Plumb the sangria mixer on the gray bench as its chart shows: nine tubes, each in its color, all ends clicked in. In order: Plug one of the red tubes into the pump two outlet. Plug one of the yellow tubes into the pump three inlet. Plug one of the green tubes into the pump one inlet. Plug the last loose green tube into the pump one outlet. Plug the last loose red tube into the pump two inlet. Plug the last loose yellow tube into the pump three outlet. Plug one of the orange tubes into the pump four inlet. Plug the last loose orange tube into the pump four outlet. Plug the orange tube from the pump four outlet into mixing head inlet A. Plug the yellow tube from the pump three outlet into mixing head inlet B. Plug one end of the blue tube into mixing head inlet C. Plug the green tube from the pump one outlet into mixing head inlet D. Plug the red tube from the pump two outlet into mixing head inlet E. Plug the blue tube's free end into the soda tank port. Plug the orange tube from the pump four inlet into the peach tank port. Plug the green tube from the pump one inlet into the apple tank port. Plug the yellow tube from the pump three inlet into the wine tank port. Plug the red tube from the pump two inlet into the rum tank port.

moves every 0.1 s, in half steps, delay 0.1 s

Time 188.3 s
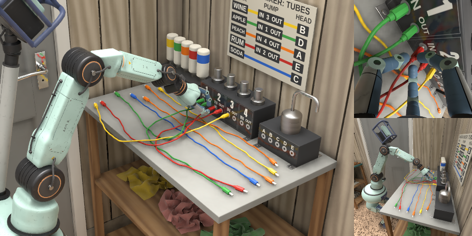C529 R534732694564568536575455452014t500486646i514508647m486508647e433658617

Rt500505500i496498500m505498500
Ri496497500m505497500
Rt500505500i496497500m505497500
Rt500505500i495497500m505497499
Rt500505500i495497500m506497499
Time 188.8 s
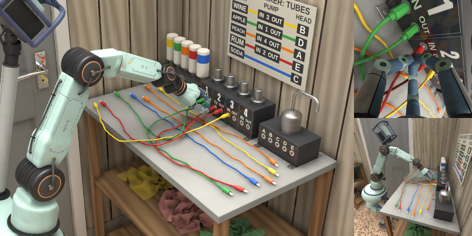C529 R534732694564568536575455452003t500491646i509505647m492505647e433658617

Rt500506500i494497500m507496499
Rt500502499i493496499
Rt500509495i489494493m511493493
R503502503502500500500t500511494i488493492m513493492
R502502501504500501500t500511495
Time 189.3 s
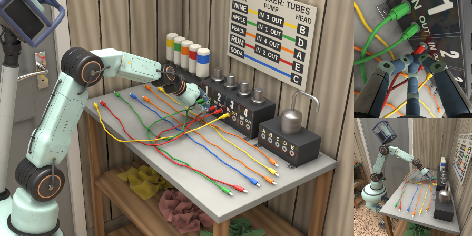C529 R533732694564568535575455452000t500493648i506503649m493503649e433658617

R504500501507500504500i489493494
R507500503508500506500i488493493
R512498506507500504500t500511495i487492493m513492492
R514498509t500512494i486491491m515491491
R517498512500500500500t500513493i485491491m516491490
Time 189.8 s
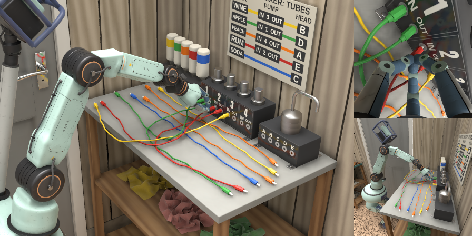C529 R534732694562568539576460449000t500494648i506504648m493504649e434658617

R516498515490500494500t500515493i485490490m518490489
R517500519483498488500t500516492i484490489m520490488
R517502519479498482500t500517491i483490488m521490487
R517504519482500484500t500518490i482489487m522489485
R513502511499500494500t500516491i484490489m521490487
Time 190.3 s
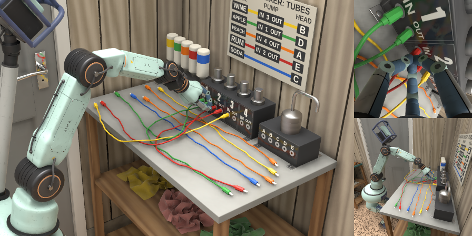C529 R536731696566568532574450455000t500493649i504504648m492503649e435660620

R514502507514500507500t500514493i487491491m518492489
R509500502516500509500t500511495i491493494m515494492
R501500498511500504500
R500500498506500501500i490493494
Rt500512494i488492493m516492491
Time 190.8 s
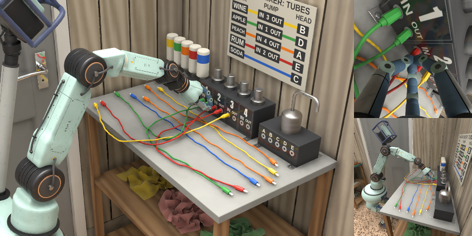C529 R536730696565568535575454452000t500494649i505504648m492503650e435659619

Rt500512493i487491491m517491490
Rt500513493i486490490m518490489
R500500500
R498498499t500506495i493494493m512494492
R495498497t500494498i505501497m499501496
R493496496t500485499i513505498m490506497
R490492494t500486500i513506500m489507499
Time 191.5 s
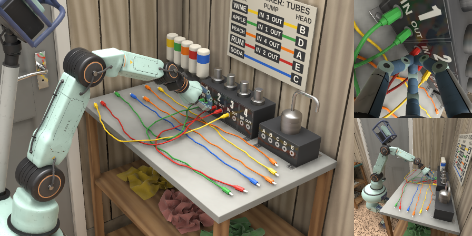C529 R536730695565568535575454452000t500493647i506505647m493503648e434659618

R485486489
R480480486500498502500t500496500
R475474489500494502500
R472470496499490502500
R467472508499484506500
